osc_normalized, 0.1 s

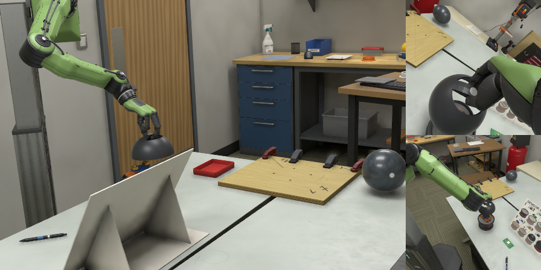R 329 -473 975, 8 -7 -99, 68 -72 11, 18, tips 15 30 124, 24 62 126, 7 63 125, -11 42 56. Base. Camera 133 -2298 1446, 20 95 -25, 97 -22 -5

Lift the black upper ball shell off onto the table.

[0.136, 0.017, 0.015, -0.030, 0.021, -0.016, 0.93, 0.000, 0.000, 0.000, 0.000, 0.000, 0.000, 0.000, 0.000, 0.000, 0.000, 0.000, 0.000, 0.000, 0.000, 0.000]
